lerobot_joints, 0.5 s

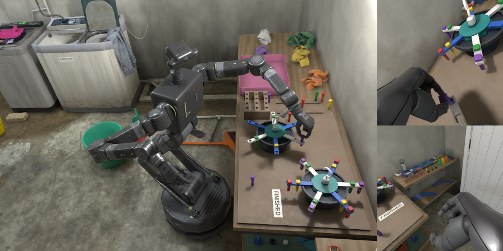R joints 107 127 -82 136 88 -58 66, 302 -438 270, 44 48 -76, 75 -66 1, 23, tips 14 20 124, 15 74 125, 7 43 74, -10 41 66, -21 40 60. L joints 103 25 -107 69 79 -52 44, 664 128 164, 0 0 -100, -99 14 -1, 6, tips 15 -31 124, 16 -60 125, 7 -45 63, -10 -42 56, -22 -42 51. Torso joints 287. Base. Camera 862 -1132 1352, -44 61 -66, 86 50 -12
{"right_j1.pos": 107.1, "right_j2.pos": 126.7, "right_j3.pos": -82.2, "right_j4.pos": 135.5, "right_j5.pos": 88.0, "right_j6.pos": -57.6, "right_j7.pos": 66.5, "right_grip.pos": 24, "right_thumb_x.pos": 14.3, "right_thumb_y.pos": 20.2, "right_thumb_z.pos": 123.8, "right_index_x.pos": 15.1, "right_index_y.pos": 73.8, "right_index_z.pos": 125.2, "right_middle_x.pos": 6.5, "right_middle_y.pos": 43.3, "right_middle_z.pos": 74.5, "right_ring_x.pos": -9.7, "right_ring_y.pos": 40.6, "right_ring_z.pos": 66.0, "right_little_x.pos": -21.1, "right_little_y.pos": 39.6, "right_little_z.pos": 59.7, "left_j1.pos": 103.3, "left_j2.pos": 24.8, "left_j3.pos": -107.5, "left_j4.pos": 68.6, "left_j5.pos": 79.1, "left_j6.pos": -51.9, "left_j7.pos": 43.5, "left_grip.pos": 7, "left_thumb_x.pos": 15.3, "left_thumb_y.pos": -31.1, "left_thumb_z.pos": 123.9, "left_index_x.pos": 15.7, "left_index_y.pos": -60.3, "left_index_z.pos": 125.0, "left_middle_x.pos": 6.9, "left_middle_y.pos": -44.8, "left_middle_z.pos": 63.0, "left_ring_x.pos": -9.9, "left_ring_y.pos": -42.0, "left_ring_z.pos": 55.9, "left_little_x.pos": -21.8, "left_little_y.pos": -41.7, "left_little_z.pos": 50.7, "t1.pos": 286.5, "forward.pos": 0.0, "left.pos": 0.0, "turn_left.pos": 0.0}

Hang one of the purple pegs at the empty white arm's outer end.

{"right_j1.pos": 107.1, "right_j2.pos": 126.7, "right_j3.pos": -82.2, "right_j4.pos": 135.5, "right_j5.pos": 88.0, "right_j6.pos": -57.6, "right_j7.pos": 66.4, "right_grip.pos": 25, "right_thumb_x.pos": 14.4, "right_thumb_y.pos": 20.1, "right_thumb_z.pos": 123.8, "right_index_x.pos": 15.0, "right_index_y.pos": 73.5, "right_index_z.pos": 125.2, "right_middle_x.pos": 6.5, "right_middle_y.pos": 43.4, "right_middle_z.pos": 74.6, "right_ring_x.pos": -9.7, "right_ring_y.pos": 40.6, "right_ring_z.pos": 66.1, "right_little_x.pos": -20.9, "right_little_y.pos": 39.6, "right_little_z.pos": 59.8, "left_j1.pos": 100.2, "left_j2.pos": 24.7, "left_j3.pos": -108.0, "left_j4.pos": 68.6, "left_j5.pos": 76.0, "left_j6.pos": -49.4, "left_j7.pos": 45.4, "left_grip.pos": 0, "left_thumb_x.pos": 16.1, "left_thumb_y.pos": -40.3, "left_thumb_z.pos": 121.4, "left_index_x.pos": 17.3, "left_index_y.pos": -50.8, "left_index_z.pos": 122.1, "left_middle_x.pos": 6.9, "left_middle_y.pos": -44.9, "left_middle_z.pos": 63.0, "left_ring_x.pos": -10.4, "left_ring_y.pos": -41.5, "left_ring_z.pos": 56.5, "left_little_x.pos": -21.4, "left_little_y.pos": -41.7, "left_little_z.pos": 50.6, "t1.pos": 286.6, "forward.pos": 0.0, "left.pos": 0.0, "turn_left.pos": 0.0}
